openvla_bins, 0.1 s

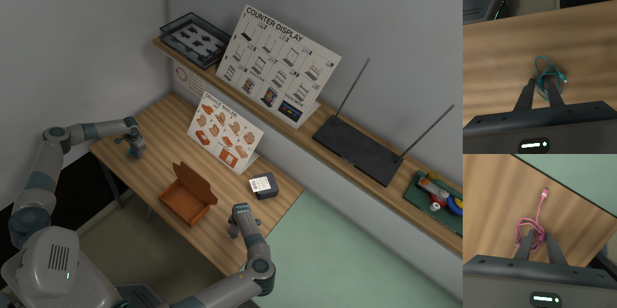R 16 395 1531, -11 57 82, -37 74 -56, 34. L -529 4 1723, -11 56 82, -77 -58 29, 30. Base. Camera 2308, 11 -56 -82

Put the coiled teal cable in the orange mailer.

128 128 127 128 128 128 68 128 128 127 128 128 128 60 128 128 128
